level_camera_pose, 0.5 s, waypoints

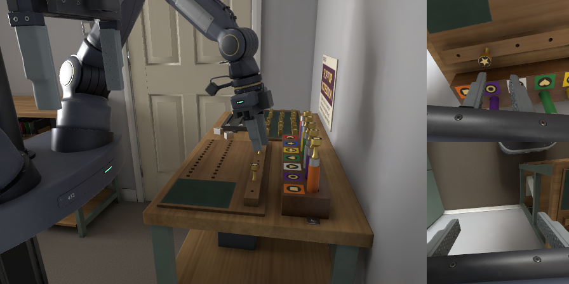R -143 44 338, 0 100 0, 22 0 98, 110. L 101 224 655, 21 97 -11, 47 0 88, 32. Base. Camera 1136, -1 32 95, 100 3 0
R464511334500600500522500598110 L525556414521597489547500588032 B500500500

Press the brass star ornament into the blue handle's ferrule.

R464511335 L522562409521597488550500587032
